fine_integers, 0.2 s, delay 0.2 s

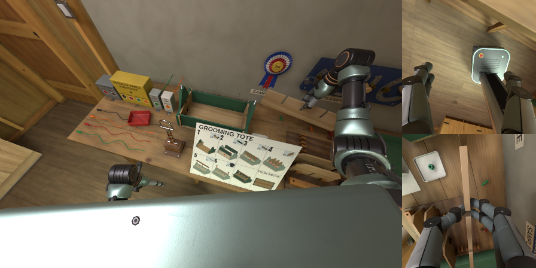R 541 -540 232, 5 1 -100, 84 -53 4, 1, tips 0 -11 144, 12 8 146, -12 8 146. L 251 254 29, 0 0 -100, 0 -100 0, 126, tips 0 75 145, 12 -74 147, -12 -74 147. Base. Camera 119 -6 742, 50 -3 -87, -6 -100 0
54134,-54045,23214,27358,15068,832,108,0,-1061,14437,1151,751,14623,-1152,762,14586,25117,25397,2880,-31374,11,0,12610,0,7513,14545,1152,-7407,14654,-1151,-7407,14654,0,0,0

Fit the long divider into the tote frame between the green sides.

60604,-45680,24580,27002,15225,1393,0,0,1040,13311,1151,-992,13748,-1151,-798,13831,25109,25432,2869,-31380,10,17,12610,0,7516,14543,1151,-7410,14652,-1152,-7410,14652,-2,-4,2
